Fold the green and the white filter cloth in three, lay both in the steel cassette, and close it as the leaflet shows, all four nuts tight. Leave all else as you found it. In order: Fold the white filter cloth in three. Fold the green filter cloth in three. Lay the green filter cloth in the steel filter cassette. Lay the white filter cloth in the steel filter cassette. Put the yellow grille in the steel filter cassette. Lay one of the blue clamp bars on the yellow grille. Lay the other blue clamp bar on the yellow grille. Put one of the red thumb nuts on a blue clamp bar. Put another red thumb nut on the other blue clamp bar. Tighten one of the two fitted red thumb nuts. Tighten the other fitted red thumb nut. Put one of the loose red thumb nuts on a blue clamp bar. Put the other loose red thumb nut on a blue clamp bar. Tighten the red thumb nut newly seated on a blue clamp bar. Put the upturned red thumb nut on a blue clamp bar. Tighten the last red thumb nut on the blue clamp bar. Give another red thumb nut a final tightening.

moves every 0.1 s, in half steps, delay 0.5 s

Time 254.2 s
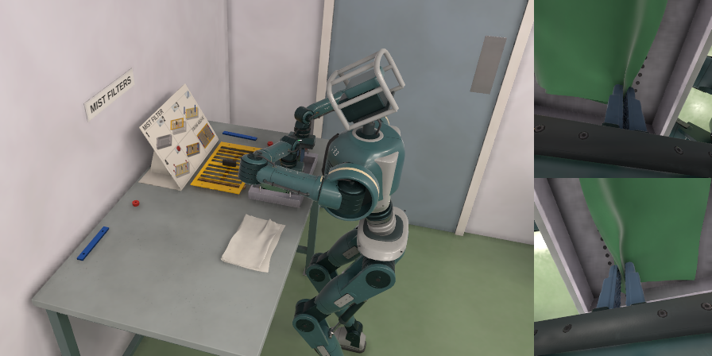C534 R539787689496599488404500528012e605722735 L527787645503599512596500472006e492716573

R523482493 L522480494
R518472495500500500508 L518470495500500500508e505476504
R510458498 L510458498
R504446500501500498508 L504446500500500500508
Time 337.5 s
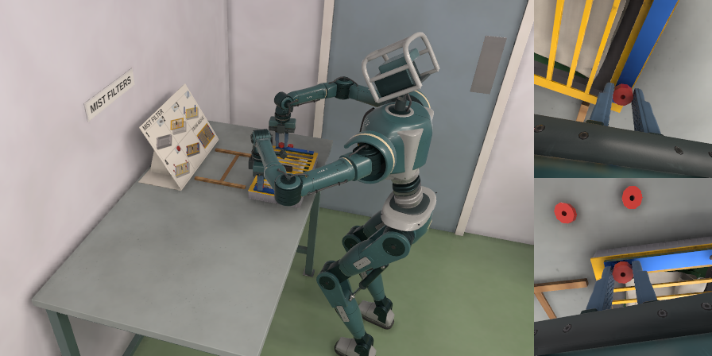C534 R521779711500600500596500473026e587723747 L498777635500600500480500402026e520728563

R500502500500392500500 L499498502500458500507
R500500500500388500500 L499498502500414500500
R500500500500386500500 L500500500500392500500
R500500500500384500500 L501500498499386502500e499498502
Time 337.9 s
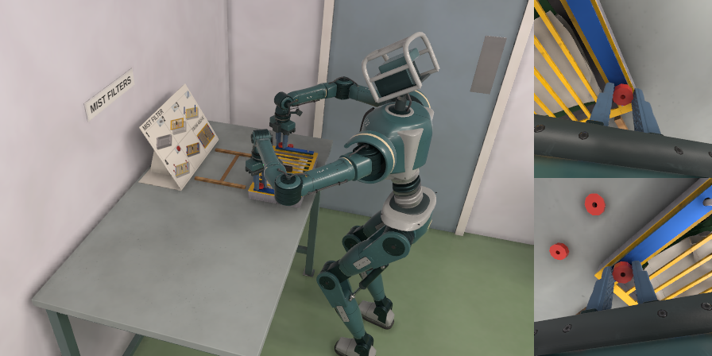C534 R521778711500600500573500431030e587723747 L498777635500600500416500446026e520727563

R500500500500384500500 L500500500499384502500
R500500500500384500500 L500500500500384500500
R500500500500384500500 L500502500500384500500
R500500500501386498500 L500500500499386502500
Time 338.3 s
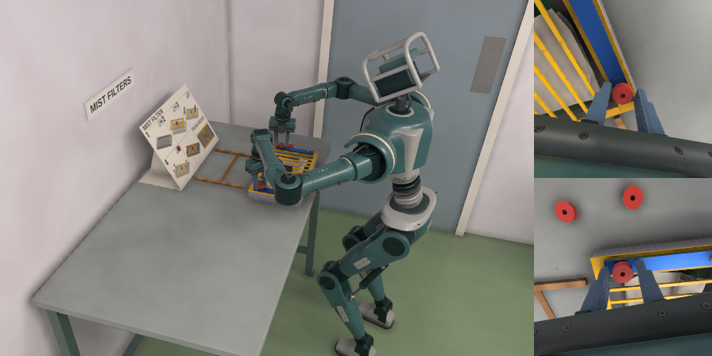C534 R521778711500600500600500494033e587723747 L498776635500600500428500430033e520728563

R500500500501386498500 L502500501499386502500e499496502
R500500500500386500500 L500500500500386500500
R500500500500384500500 L500500500500384500500
R500500500500384500500 L500500500499384502500
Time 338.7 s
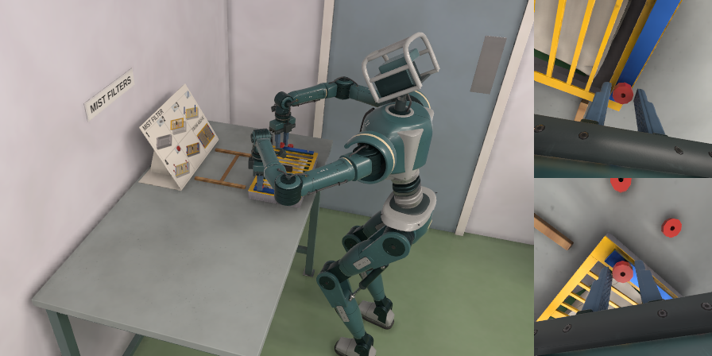C534 R521778711500600500571500571033e587723747 L498776635500600500504500400033e520728563

R500500500500384500500 L500500500499384502500
R500500500500384500500 L500500500499384502500
R500500500501384498500 L500500500499384502500e500498500
R500500500501386498500 L500500500499386502500
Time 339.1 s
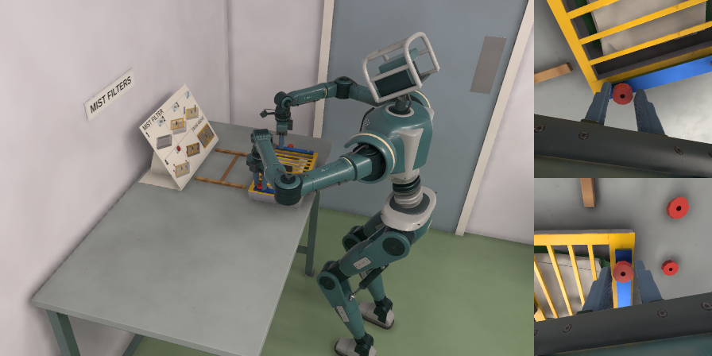C534 R521778711500600500496500600033e587723747 L498776635500600500576500435033e520728563

R500500500501386498500 L500500500502386501500
R500500500498386499500 L501500498500384500500
R500500500498384499500 L500500500499384502500e499498502
R499500502500384500500 L500500500499386502500
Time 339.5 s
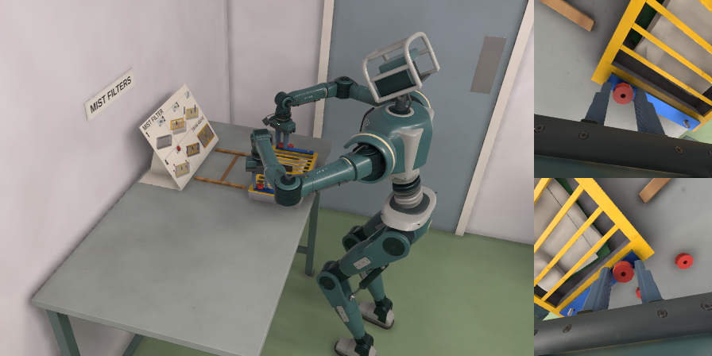C534 R521778711499600500423500563033e587723747 L498776635500600500599500514033e520728564

R500500500501384498500 L500500500499386502500
R500500500501384498500 L500500500500384500500
R500500500500386500500 L499500502500384500500
R500500500500386500500 L500500500499386502500e499498502
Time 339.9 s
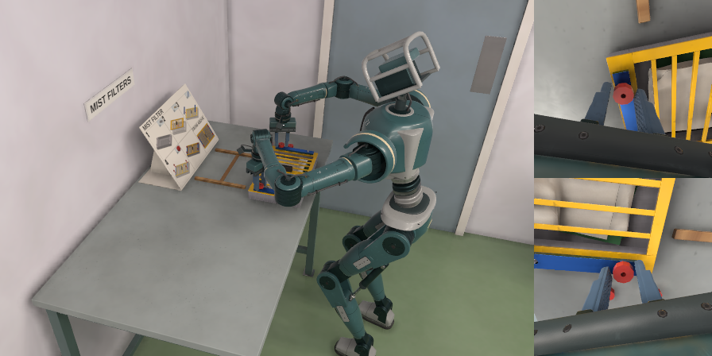C534 R521778711500600500401500486033e587722747 L498776635500600500556500583033e520729563

R500500500500384500500 L500500500499384502500
R500500500501392498500 L500500500499384502500
R500500500501434498500 L500500500500386500500
R500500500500478500500 L500500500500394500500e499498502
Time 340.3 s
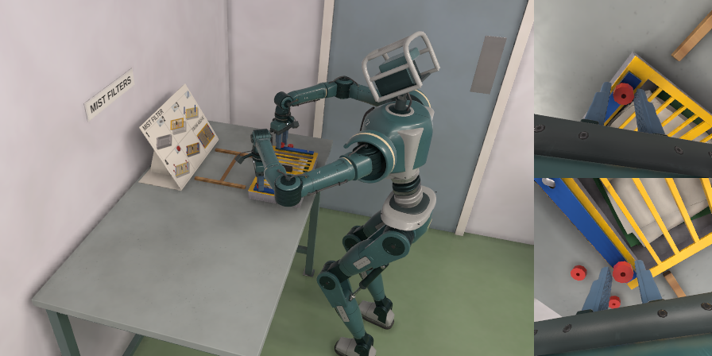C534 R521778711500600500445500417033e587722747 L498776635500600500477500597033e520729563

L500500500500430500500
hold
L500500500500496500500
hold
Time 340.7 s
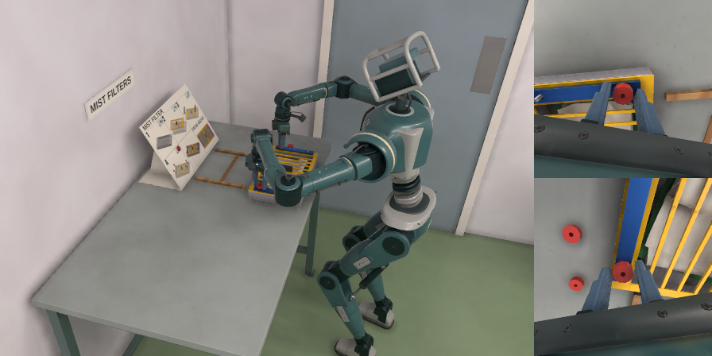C534 R521778711500600500523500403033e587722747 L498776635500600500412500548033e520729563

R500500500500508500483 L500500500500508500483
R500500500500544500500 L500500500500546500500
R500500500500586500500 L500500500500588500500
R500500500500608500500 L500500500501612498500
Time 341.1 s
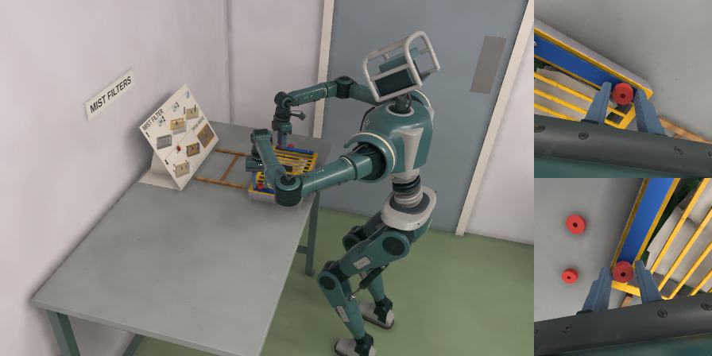C534 R521778711500600500532500405033e587722747 L498776635500600500400500498033e520729563

R500500500500614500500 L500500500501616498500
R500500500500614500500 L500500500501616498500
R500500500501616503500 L500500500500614500500e499490497
R500500500501616503500e501500503 L500500500500614500500
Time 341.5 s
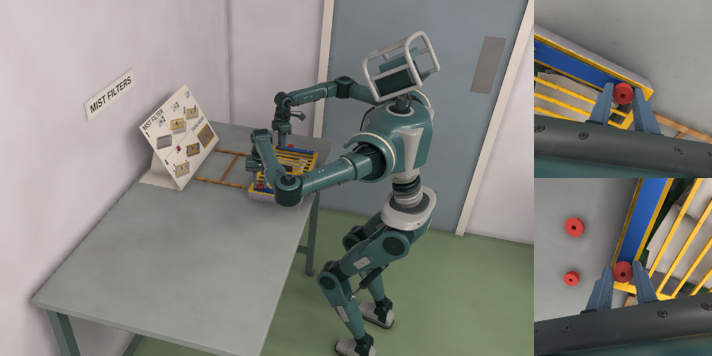C534 R521778711500600500520500402027e587722747 L498776635500600500401500511026e520729563

R500500500500614500500 L501500498499616497500
R500500500500614500500 L501500498501616498500
R500500500499616502500 L500500500499616497500
R500498500499616502500 L500500500499614497500
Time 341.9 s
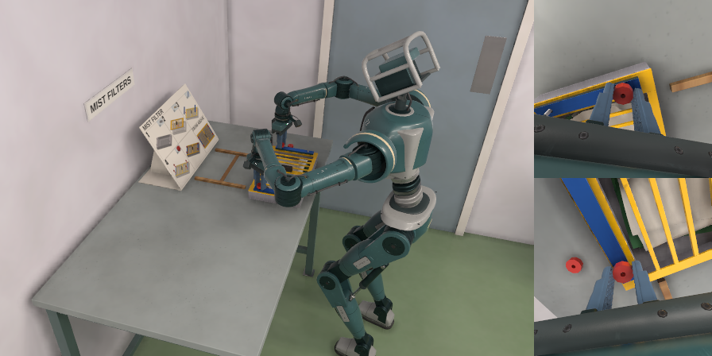C534 R521778711500600500444500417026e587722747 L498776635500600500440500580026e520729563

R500498500499616502500 L500500500501616498500
R500498500501616503500 L501500498501616498500
R500498500501614503500 L501500498501614498500
R500498500501614503500 L501500498501614498500
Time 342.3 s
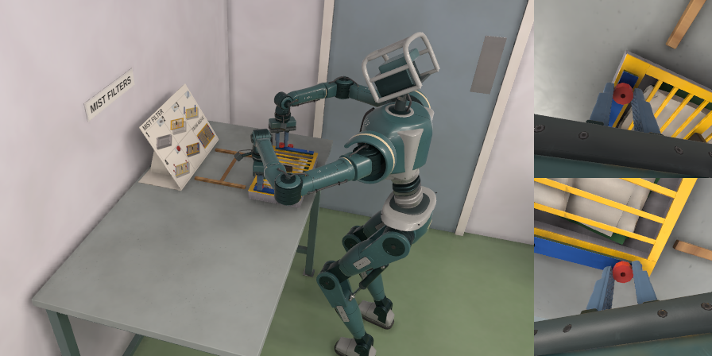C534 R521778711500600500401500486026e587723747 L498776635500600500520500598026e520727563

R500498500502616501500 L501500498501616498500
R500498500502616501500 L500500500501616498500
R500498500502616501500 L500500500499616497500
R500498500502616501500 L501500498499616497500
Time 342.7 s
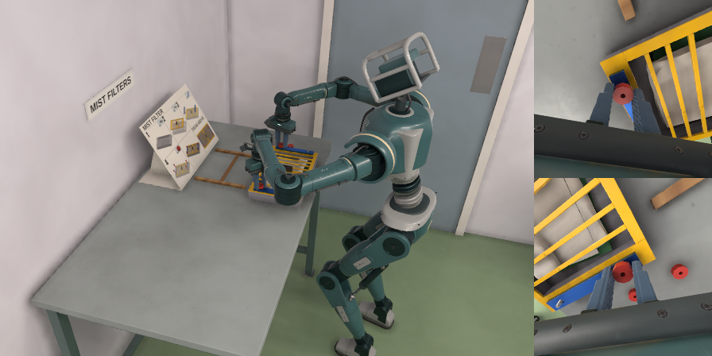C534 R520779711500600500424501565026e587723747 L498777635500600500586500551026e520728563

R500498500502614501500 L501498498500614496500e499494502
R500498500502616501500 L501498498499616497500
R500498500502616501500 L501498498499616497500
R500498500502616501500 L500498500499614497500
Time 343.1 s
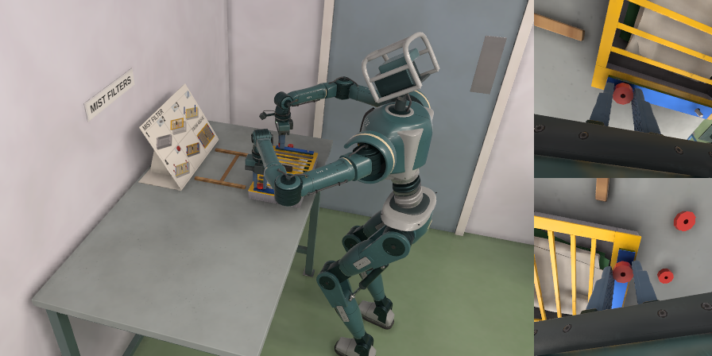C534 R520779711500600499497501600026e587723747 L498777635499600500596501471026e520728563

R500498500502614501500 L500498500498614499500
R500498500502616501500 L500498500498616499500
R500498500500616500500 L501498498498616499500
R500498500500616500500 L501498498500616500500e499494502
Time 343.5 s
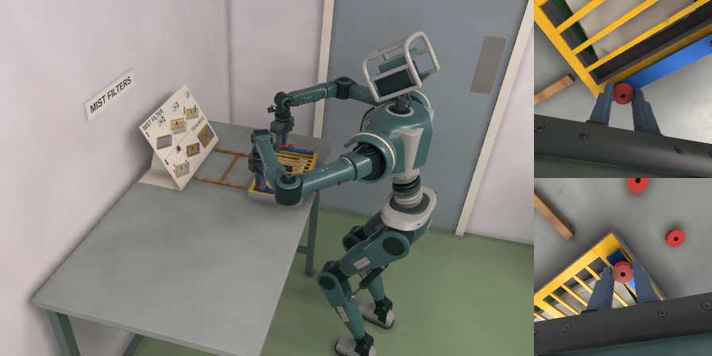C534 R520779711500600499572500569026e587723747 L498777635499600501542501409026e520728563

R500498500499606502500 L500498500500608500500
R500498500501566503500 L500498500500566500500
R500498500502516501510 L500498500500516500510
R500498500500458500507 L500498500500458500507
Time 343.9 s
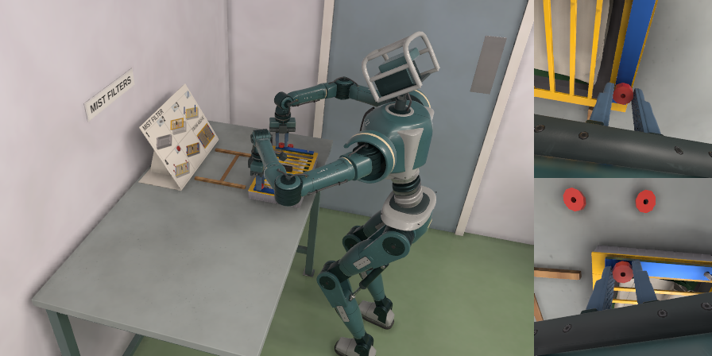C534 R521779711500600500600500493026e587723747 L498777635500600500462500408026e520728563

R500500500500414500500 L500498500500414500500
R500502500500392500500 L500500500498392499500
R500500500500386500500 L500502500498386499500e499496497
R500500500500386500500e499494502 L501502498499386502500
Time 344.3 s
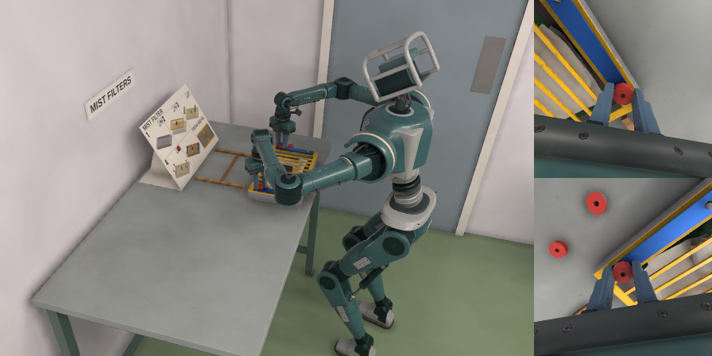C534 R521779711500600499572500431026e587724747 L498777635500600500411500454026e520727563

R502500501500384500500 L501498498499384502500
R500498500500384500500 L500498500500384500500
R500502500501384498500 L500502500500384500500
R500500500501384498500 L499502502499384502500
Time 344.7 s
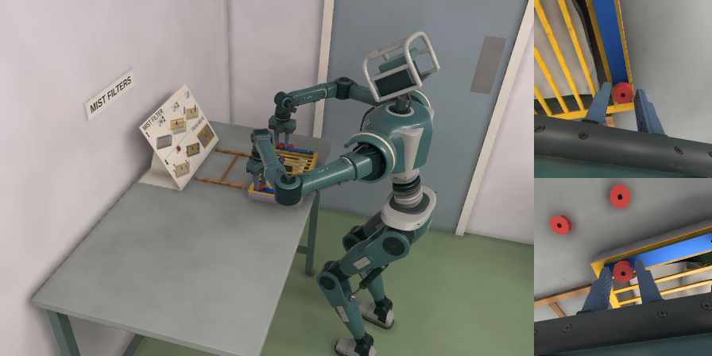C534 R520778711500600500597500474033e587723747 L498776635500600500444500417033e520728563

R500500500500384500500 L500500500499384502500
R500500500500384500500 L500498500499384502500
R500500500500386500500 L500500500499386502500
R500500500500386500500 L500500500499386502500
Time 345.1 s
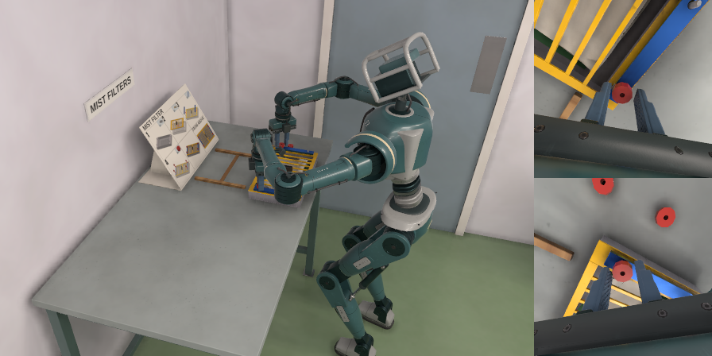C534 R521778711500600500584500554033e587723747 L498776635500600500524500403033e520727563

R500500500500384500500 L500500500499384502500
R500500500500384500500 L500500500499384502500
R500500500501384498500 L500500500499384502500
R500500500501384498500 L500500500499384502500e500498500
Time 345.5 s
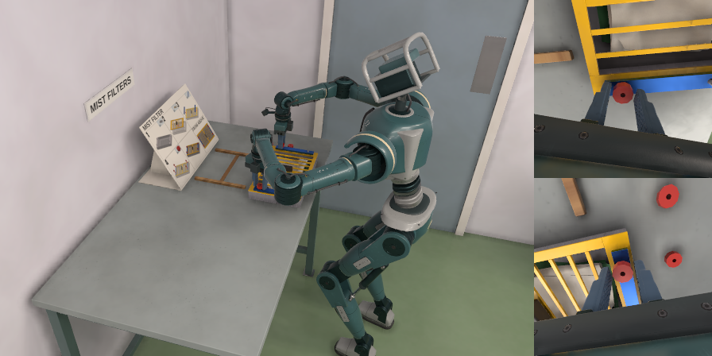C534 R521778711500600500516500599033e587723747 L498776635500600500588500453033e520727563

R500500500501384498500 L500500500501384503500
R500500500498386499500 L500500500501386503500
R500500500498386499500 L500500500500386500500
R500500500500386500500 L500500500500384500500e499498502
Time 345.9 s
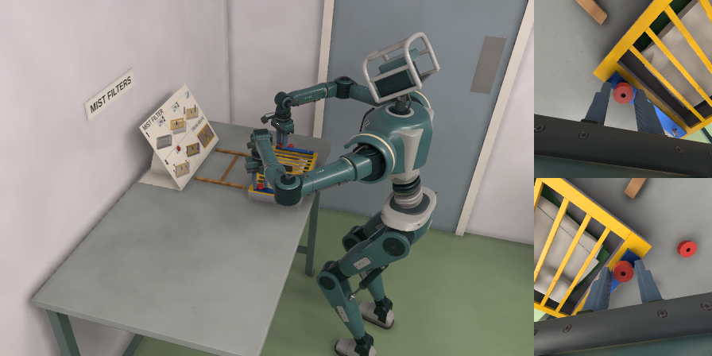C534 R521778711500600500438500578033e587723747 L498776635500600500594500534033e520728564

R500500500501384498500 L500500500500384500500
R500500500501384498500 L500500500499384502500
R500500500500384500500 L500500500499384502500
R500500500500384500500 L502500501499386502500
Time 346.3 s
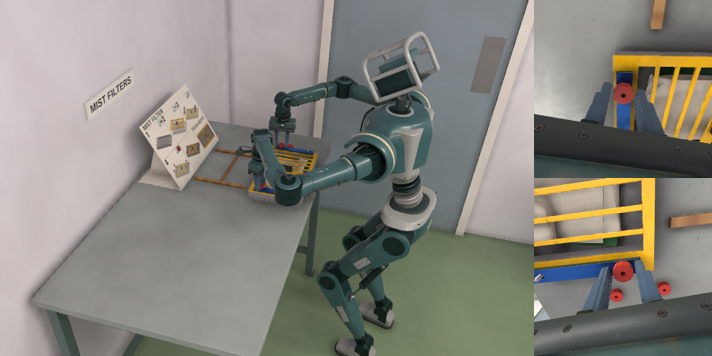C534 R521778711500600500400500506033e587722747 L498776635499600500538500592033e520728563

R500500500500384500500 L500500500500386500500e499498502
R500500500501384498500 L500500500500384500500
R500500500501392498500 L500500500500390500500
R500500500500432500500 L500500500500430500500
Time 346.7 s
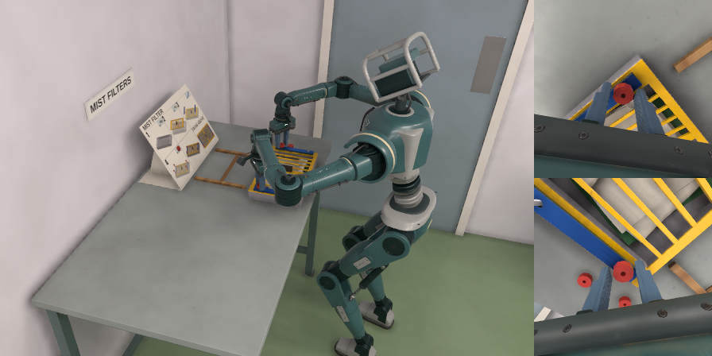C534 R521778711500600500428500430033e587722747 L498776635500600500457500590033e520729563

R500500500500474500500
L500500500
R500500500500500500500 L500500500500500500500
hold
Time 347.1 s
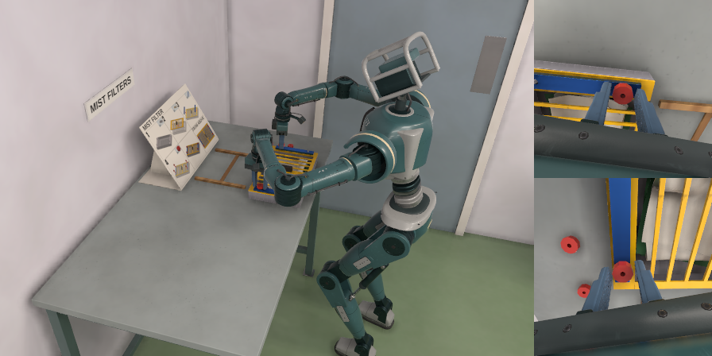C534 R521778711500600500504500400033e587722747 L498776635500600500404500529033e520729563

L500500500500508500483
R500500500500502500500 L500500500500546500500
R500500500500512500483 L500500500500588500500
R500500500500548500500 L500500500500612500500e499496502
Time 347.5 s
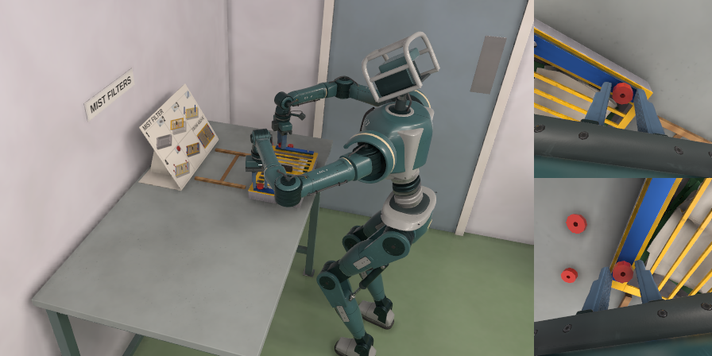C534 R521778711500600500534500406033e587722747 L498776635500600500400500498033e520729563

R500500500500586500500 L500500500500616500500
R500500500500608500500 L500500500501616498500
R500500500500614500500 L500500500501616498500
R500500500500614500500 L500500500501616498500
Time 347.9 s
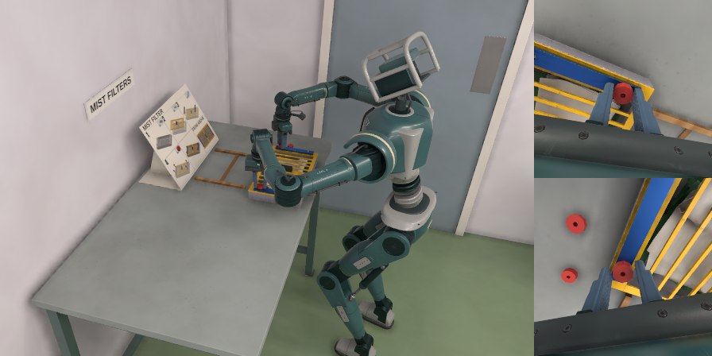C534 R521778711500600500533500405033e587722747 L498776635500600500402500520026e520729563

R500500500499614502500 L501500498501616498500e499496502
R500500500501616503500 L501500498501614498500
R500500500502616501500 L501500498501614498500
R500500500499616502500 L501500498501616498500
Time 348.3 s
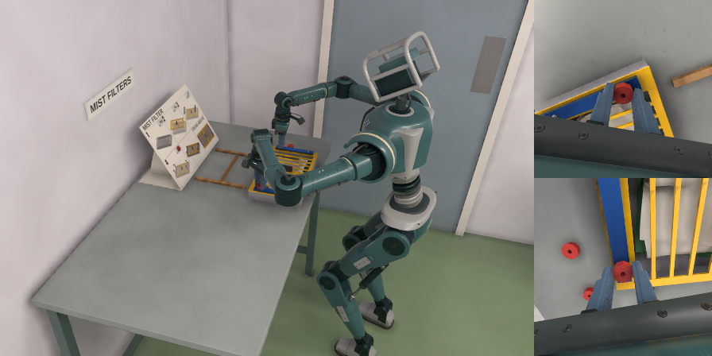C534 R521778711500600500472500404026e587722747 L498776635500600500449500586026e520729563

R500500500499614502500 L501500498501616498500
R500500500499616502500 L501500498501616498500e499496502
R500500500501616503500 L501500498499616497500
R500500500502614501500 L501500498499614497500
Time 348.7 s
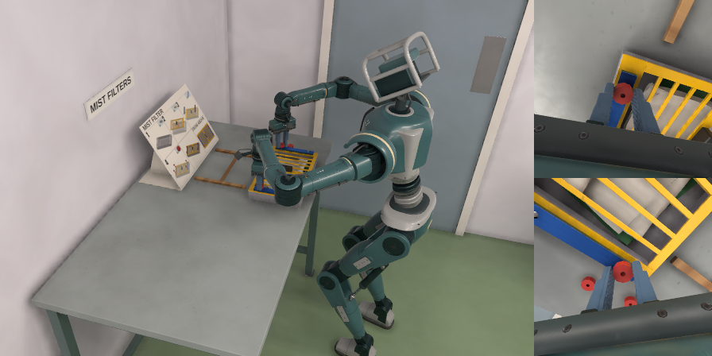C534 R521778711500600500410500457026e587723747 L498776635500600500529500596026e520728563

R500500500502614501500 L501500498499614497500
R500498500501616503500 L501500498499616497500
R500498500502616501500 L501500498499616497500e499494502
R502498501502616501500 L501498498499614497500
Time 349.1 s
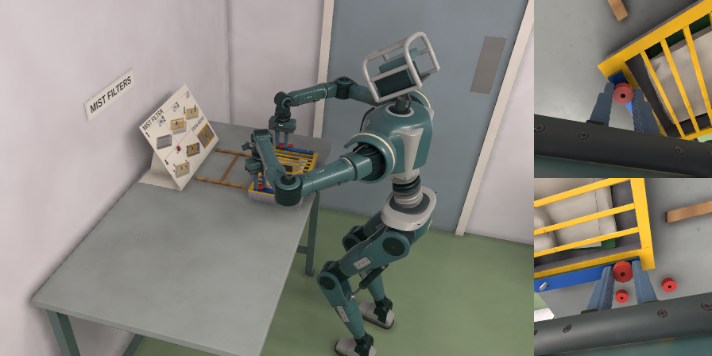C534 R520778711500600499408500538026e587723747 L498777635499600500591501542026e520728563

R500498500502616501500 L501498498499614497500
R500498500502616501500 L501498498499616497500
R500498500502616501500 L501498498499616497500
R500498500502616501500 L500498500499616497500
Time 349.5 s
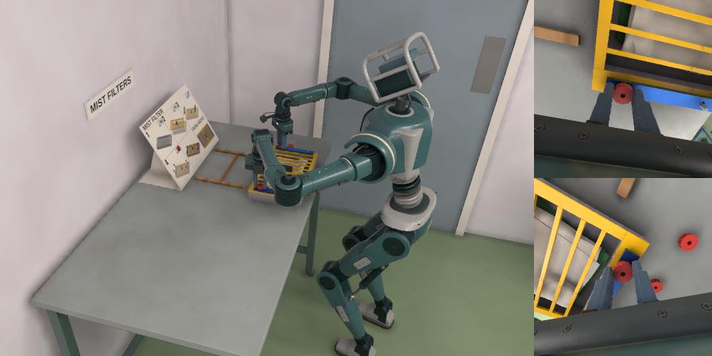C534 R520778711500600499466501594026e587723747 L498777635499600500592501461026e520728563

R500498500502614501500 L500498500499616497500
R500498500502616501500e501494498 L500498500498616499500e497490501
R500498500502616501500 L500498500498614499500
R500498500500616500500 L500498500498616499500
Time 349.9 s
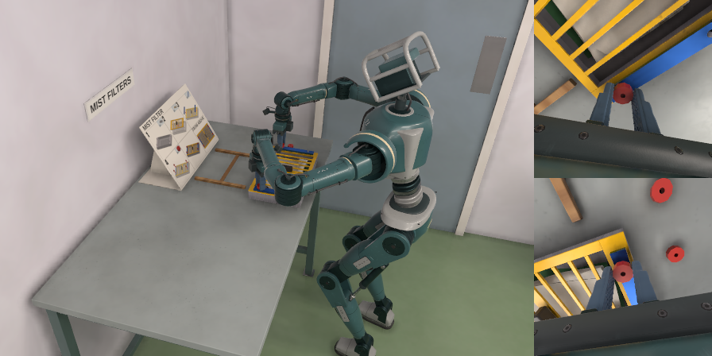C534 R520779711500600499547501588026e587723747 L498777635499600501533501406026e520728563

R500498500500616500500 L500498500500608500500
R500498500500616500500 L500498500500568500500
R500498500501608503500 L500498500500516500510
R500498500502566501500 L500498500500458500507
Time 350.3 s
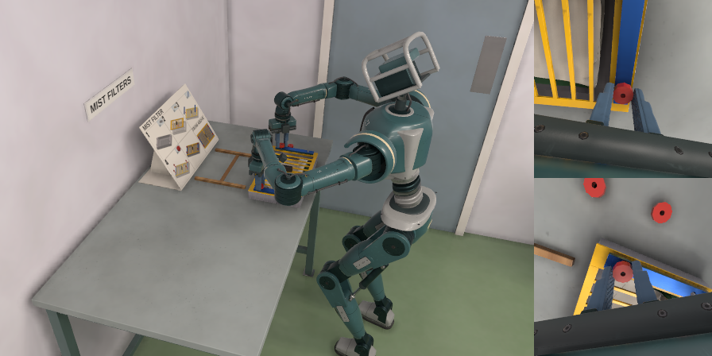C534 R520779711500600500597500525026e587723747 L498777635500600500452500412026e520727563

R500498500500516500510 L500500500500414500500
R500498500500458500507 L501500498500392500500
R500500500500414500500 L501500498499386502500
R500500500500392500500 L500500500499384502500
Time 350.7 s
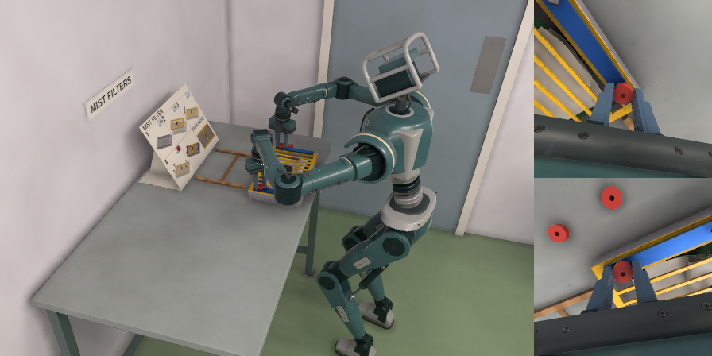C534 R521779711500600500583499445026e587723747 L498777635500600500411500455026e520727563

R500500500500386500500 L500502500500386500500e499496502
R500500500500386500500 L500500500500386500500
R500502500500386500500 L500500500499384502500
R500502500500384500500 L500500500499384502500
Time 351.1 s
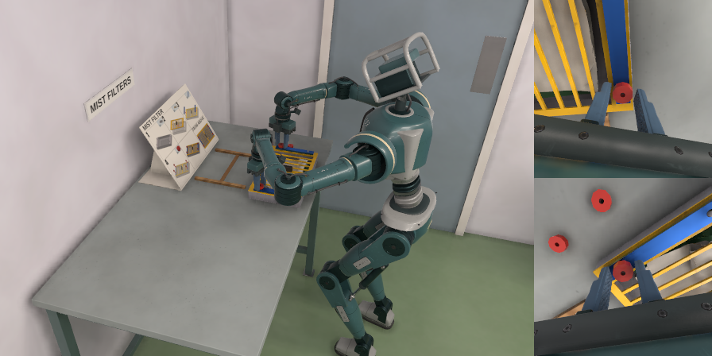C534 R520778711500600500585500447033e587723747 L498776635500600500453500412033e520727563

R500500500500384500500 L500500500500386500500
R500498500500386500500 L500500500500386500500
R500500500500384500500 L500500500499384502500
R500500500500384500500 L500500500499384502500e499496502
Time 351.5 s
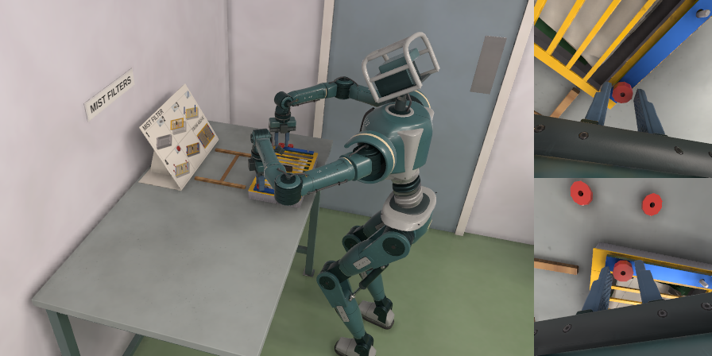C534 R520778711500600499597500525033e587723747 L498776635500600500534500406033e520727563

R500500500501386498500 L500500500499386502500
R500500500501386498500 L500500500499384502500
R500500500500384500500 L500500500499384502500
R500500500500384500500 L500500500499384502500
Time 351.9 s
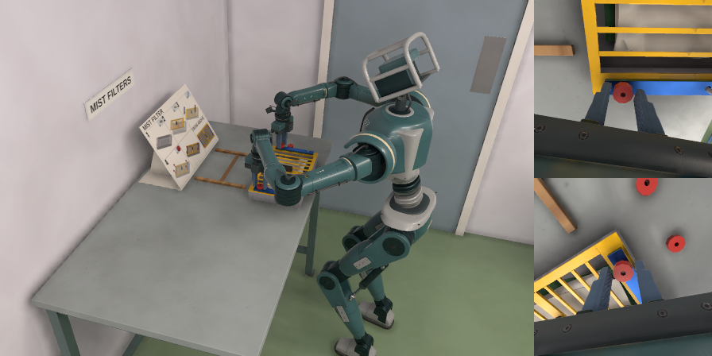C534 R520778711500600499546501589033e587723747 L498776635500600500593500462033e520728563

R500500500500384500500 L500500500499386502500e500498500
R500500500500384500500 L500500500502386501500
R500500500500386500500 L500500500502384501500
R500500500501386498500 L503500499499384502500
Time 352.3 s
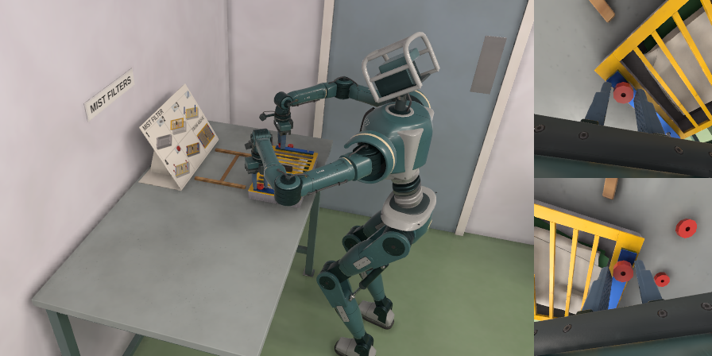C534 R520778711500600500465500594033e587723747 L498776635500600500590500544033e520728564

R500500500501386498500 L500500500497386501500
R500500500501384498500 L500500500500386500500e498498504
R500500500498384499500 L500500500500384500500
R500500500498384499500 L500500500499384502500
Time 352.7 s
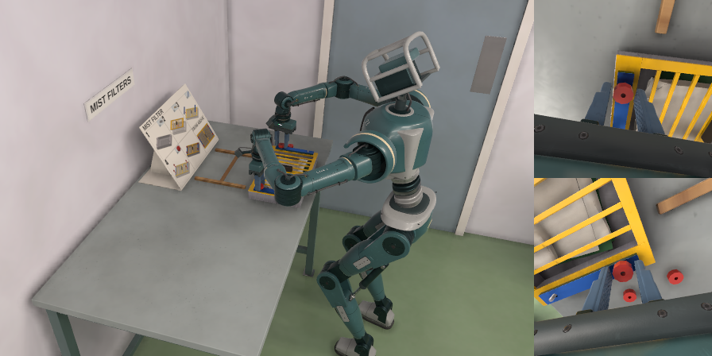C534 R521778711500600500407500536033e587722747 L498776635500600500528500596033e520728563

R500500500500386500500 L500500500499386502500
R500500500501384498500 L500500500499384502500e499498502
R500500500501384498500 L500500500500392500500
R500500500500384500500 L500500500500434500500
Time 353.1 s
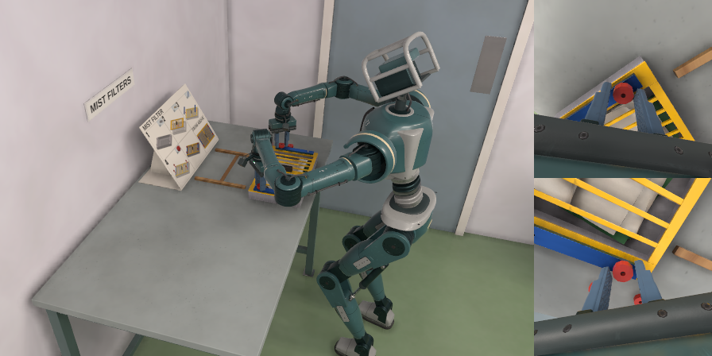C534 R520778711500600500411500455033e587722747 L498777635500600500448500585033e520729563

R500500500500392500500 L500500500
R500500500500432500500
R500500500500474500500
hold
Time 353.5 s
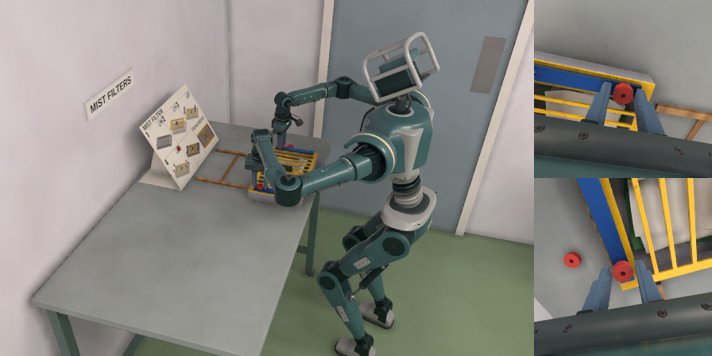C534 R520778711500600500473500404033e587723747 L498776635500600500402500519033e520729563

hold
R500500500500548500483 L500500500500544500483
R500500500500594500500 L500500500500590500500
R500500500500614500500 L500500500501612498500
